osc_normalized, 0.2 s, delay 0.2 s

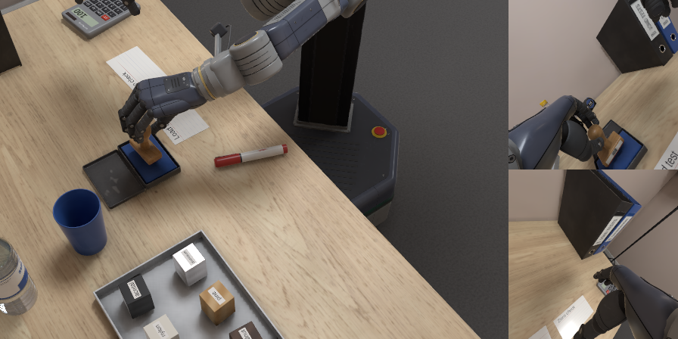R 439 -384 195, 13 7 -99, -28 -96 -10, 96, tips 15 -12 123, 21 106 124, 4 106 125, -13 107 122, -28 104 102. L 628 -278 96, 19 -43 -88, -34 81 -47, 23, tips 15 -26 124, 21 -62 126, 3 -65 125, -12 -58 122, -28 -60 109. Camera 1320 53 952, -59 -12 -80, -18 98 -1

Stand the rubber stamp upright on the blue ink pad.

[0.000, 0.000, 0.000, 0.000, 0.000, 0.000, -1.00, 0.000, 0.000, 0.000, 0.000, 0.000, 0.000, 0.000, 0.000, 0.000, 0.000, 0.000, 0.000, 0.000, 0.000, 0.000, 0.000, 0.001, -0.029, 0.018, 0.003, -0.001, 0.83, -0.006, 0.004, -0.002, 0.000, 0.000, 0.000, 0.001, 0.007, -0.003, 0.000, 0.000, 0.000, 0.000, 0.000, 0.000]
